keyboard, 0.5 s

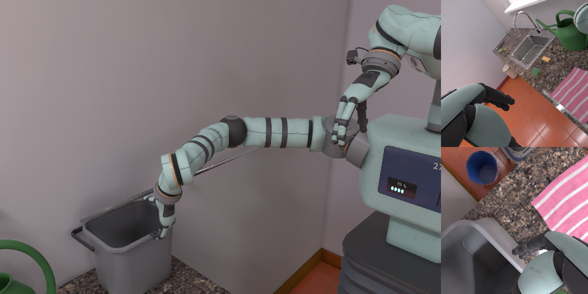R -178 475 791, -68 43 59, 29 90 -33, 78, tips 13 -6 104, 18 82 106, 4 86 105. L 238 197 615, 0 100 0, 72 0 70, 81, tips 13 10 103, 18 -89 104, 3 -89 105. Camera 1635, 0 34 94, 100 0 0

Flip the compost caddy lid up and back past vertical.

R> a56 r75 w47 k9 q1 l3
